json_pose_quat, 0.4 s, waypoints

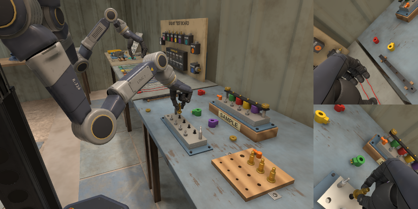R 515 -30 85, 0 0 -100, 98 17 0, 0, tips 15 36 124, 16 58 125, 6 45 63, -10 43 56, -22 41 51. L 439 347 251, 0 0 -100, -98 18 0, 39, tips 15 -20 124, 21 -75 125, 4 -74 125, -12 -75 122, -27 -77 109. Base. Camera 204 -688 425, 28 87 -41, 94 -33 -5
{"right": {"position": [0.515, -0.030, 0.085], "rotation": [0.001, -0.643, -0.766, -0.002], "gripper": 0.000, "thumb": [0.015, 0.036, 0.124], "index": [0.016, 0.058, 0.125], "middle": [0.006, 0.045, 0.063], "ring": [-0.010, 0.043, 0.056], "little": [-0.022, 0.041, 0.051]}, "left": {"position": [0.439, 0.347, 0.251], "rotation": [0.001, -0.641, 0.768, 0.001], "gripper": 0.039, "thumb": [0.015, -0.020, 0.124], "index": [0.021, -0.075, 0.125], "middle": [0.004, -0.074, 0.125], "ring": [-0.012, -0.075, 0.122], "little": [-0.027, -0.077, 0.109]}, "base": [0.000, 0.000, 0.000]}

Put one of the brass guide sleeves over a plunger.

{"right": {"position": [0.515, -0.030, 0.074], "thumb": [0.017, 0.050, 0.120], "index": [0.019, 0.045, 0.121], "little": [-0.022, 0.042, 0.051]}, "left": {"little": [-0.027, -0.078, 0.109]}}
